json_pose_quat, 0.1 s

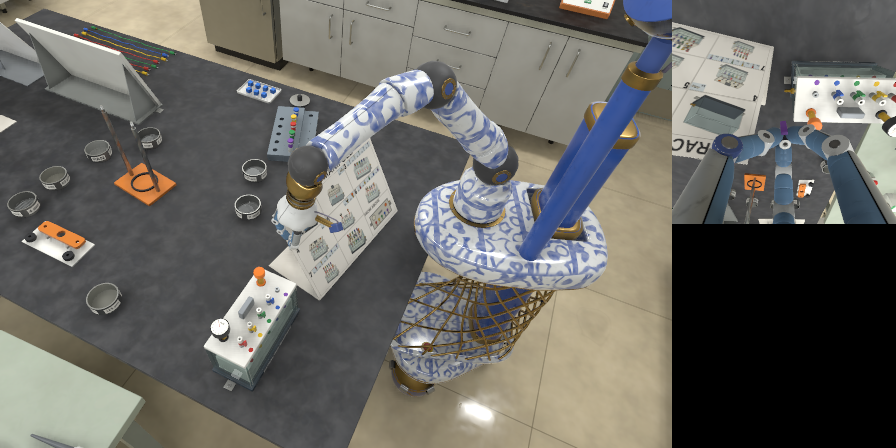R 551 270 1097, 17 -6 -98, 75 66 9, 5, tips 0 -10 145, 9 5 147, -10 5 146. Base. Camera 426 884 1924, 3 -63 -78, -100 -9 4
{"arm": {"position": [0.551, 0.270, 1.097], "rotation": [0.091, 0.414, 0.906, 0.007], "gripper": 0.005, "thumb": [0.000, -0.010, 0.145], "index": [0.009, 0.005, 0.147], "middle": [-0.010, 0.005, 0.146]}, "base": [0.000, 0.000, 0.000]}

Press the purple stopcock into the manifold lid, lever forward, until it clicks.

{"arm": {"position": [0.570, 0.304, 1.060], "rotation": [0.089, 0.422, 0.902, 0.010], "gripper": 0.008, "thumb": [0.001, 0.006, 0.136], "index": [-0.017, -0.008, 0.128], "middle": [0.012, -0.005, 0.132]}}
